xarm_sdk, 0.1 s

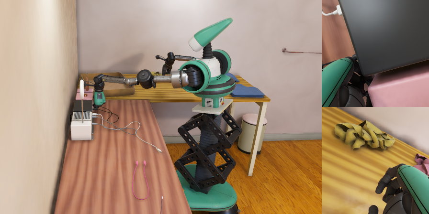R 526 -312 131, 15 8 -99, 50 -86 0, 12, tips 17 28 106, 18 66 108, 6 44 74, -10 40 66, -21 39 59. L 716 314 31, 59 -35 -72, 61 -39 69, 0, tips 10 -39 104, 19 -56 107, 7 -45 63, -11 -43 56, -22 -41 51. Base. Camera -613 1887 893, 42 -82 -38, -87 -48 7
right.set_servo_cartesian([526.2, -312.2, 131.1, 179.9, -9.7, 30.3])
right.set_gripper_position(103)
right.move_thumb(17.1, 28.3, 106.2)
right.move_index(17.6, 66.2, 107.7)
right.move_middle(6.4, 43.6, 74.2)
right.move_ring(-9.7, 40.0, 66.0)
right.move_little(-20.9, 39.4, 59.4)
left.set_servo_cartesian([716.0, 314.2, 31.0, 136.2, -0.8, 58.4])
left.set_gripper_position(0)
left.move_thumb(10.2, -39.1, 104.0)
left.move_index(18.6, -56.1, 107.5)
left.move_middle(6.7, -45.2, 62.9)
left.move_ring(-10.5, -43.1, 56.0)
left.move_little(-21.9, -41.4, 51.0)
base.move(0.0, 0.0, 0.0)

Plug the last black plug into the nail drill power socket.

right.set_servo_cartesian([527.6, -310.8, 130.8, 179.9, -9.6, 30.3])
right.set_gripper_position(100)
right.move_thumb(17.1, 28.2, 106.2)
right.move_index(16.8, 65.9, 107.6)
right.move_middle(6.3, 43.5, 73.8)
right.move_ring(-9.8, 40.0, 65.8)
right.move_little(-21.2, 39.5, 58.7)
left.set_servo_cartesian([717.8, 317.0, 33.3, 135.8, -1.3, 58.6])
left.move_thumb(22.2, -64.0, 85.2)
left.move_index(25.9, -28.2, 83.9)
left.move_middle(6.2, -45.0, 63.6)
left.move_ring(-10.8, -43.3, 56.0)
left.move_little(-21.5, -41.4, 51.0)
base.move(-0.1, -0.2, 0.0)
